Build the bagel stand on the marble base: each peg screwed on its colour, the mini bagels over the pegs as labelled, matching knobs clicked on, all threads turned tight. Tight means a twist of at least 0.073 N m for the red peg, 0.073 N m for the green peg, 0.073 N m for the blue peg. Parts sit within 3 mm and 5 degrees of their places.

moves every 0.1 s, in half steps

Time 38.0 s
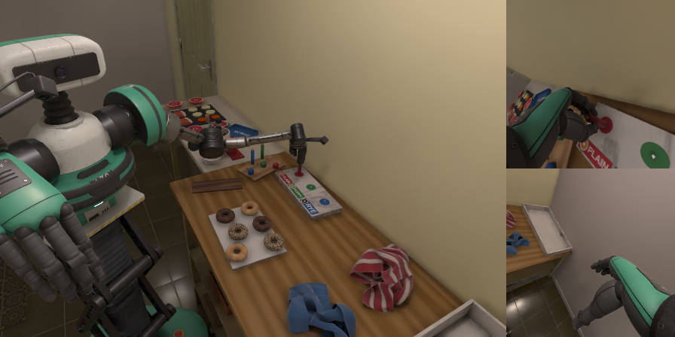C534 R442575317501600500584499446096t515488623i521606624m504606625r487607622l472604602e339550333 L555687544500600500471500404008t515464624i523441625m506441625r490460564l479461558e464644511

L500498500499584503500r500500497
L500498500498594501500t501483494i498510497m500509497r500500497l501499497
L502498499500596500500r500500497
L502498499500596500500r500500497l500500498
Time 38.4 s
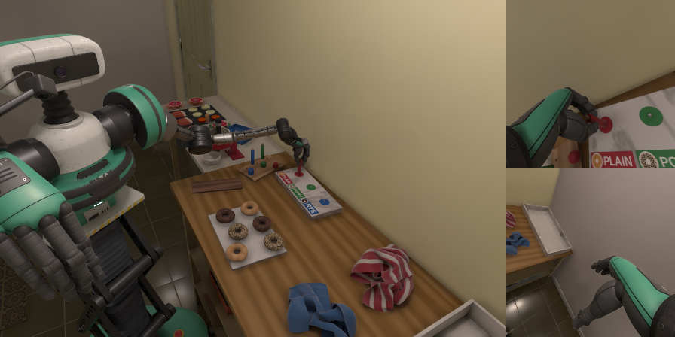C534 R442575318501600500584499446096t515488623i521606624m504606625r487607622l472604602e339550333 L555687545499600500418500443007t515464624i523442625m506442625r490460561l479460555e451647521

L501498497500596500500m500509496r500500497l500500498
L501500497500596500500
L501500497501598502500
L500500500501594502500t502481493i499508497r500499498l500499498
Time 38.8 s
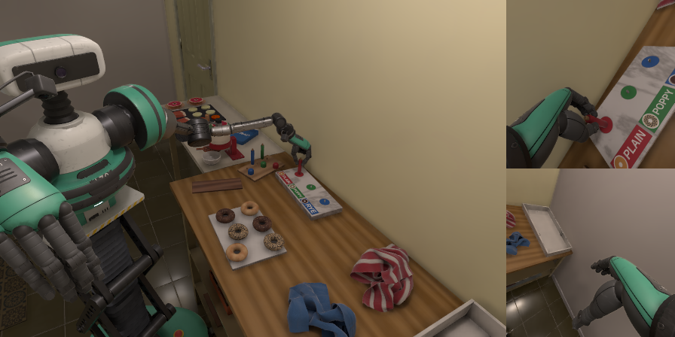C534 R442575318501600500584499446096t515488623i521606624m504606625r487607622l472604602e339550333 L555687544499600501400499510007t515465624i523443625m506442625r490460558l479460553e450642527

L500500500499590503500
L501500497499576503500
L501500497500544500500t501481493r499499499l500499499
hold
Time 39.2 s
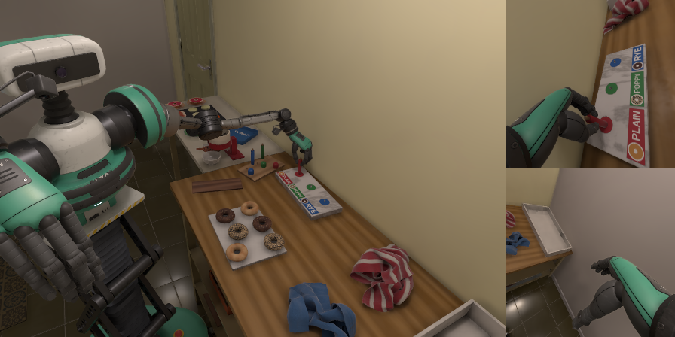C534 R442575317501600500584499446096t515488623i521606624m504606625r487607622l472604602e339550333 L555687544500600500414500551007t515465624i524443625m506443625r490459557l478459551e460633525

hold
Lt501483494i498506498m500507497r500499499
L499500498500496500500t500492498i499503499m500503499
L501500497500484500500t500501500i500499500m500499500r500501500
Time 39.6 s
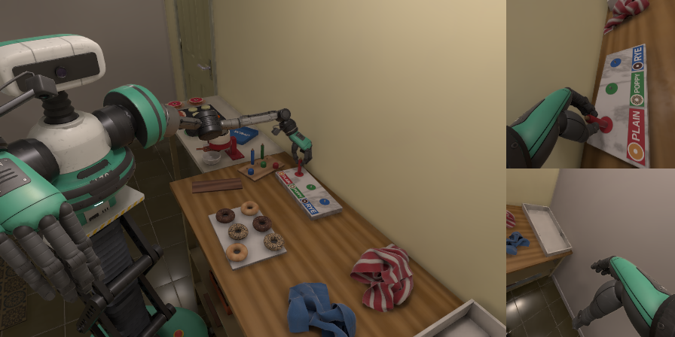C534 R442575317501600500584499446096t515488623i521606624m504606625r487607622l472604602e339550333 L555687544500600500413500549008t515466624i524443625m506442625r490458556l478459551e460633525

L501500497500466500500t500501500r500501501
L501500497500440500500t500501500i500498500m500498500
L499500498499416498500t501501500i500498500m500497500
L499500496501402497500t501502500i500496500m500496500e454542501
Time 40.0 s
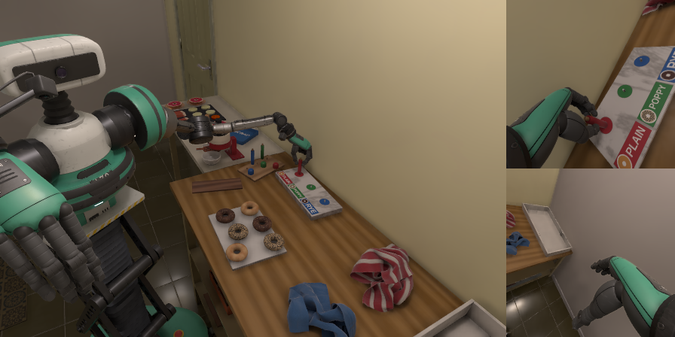C534 R442575317501600500584499446096t515488623i521606624m504606625r487607622l472604602e339550333 L555687544499600500400499503014t515469625i524441625m506439625r490459557l478459551e451639528

L499498498501398497500t501503499
L501498497499398498500t500502500
L502500499499396498500i500498500m500499500r500500502l500501501
L502500499499396498500r500501506l500502505
